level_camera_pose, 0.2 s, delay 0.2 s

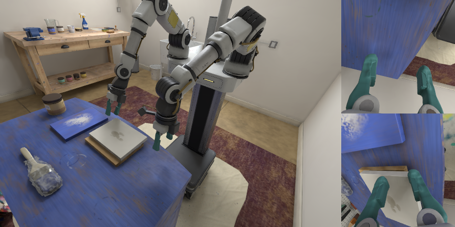R -231 435 597, -24 91 -33, 54 41 73, 30. L 9 395 391, -3 100 -5, 59 6 80, 60. Camera 1357, 5 57 82, 100 -9 0
R442609399476591467554541573030 L502599348497600495559506580060

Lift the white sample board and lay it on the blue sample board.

R452609399461575447544566560030 L510589344497600496559505580060
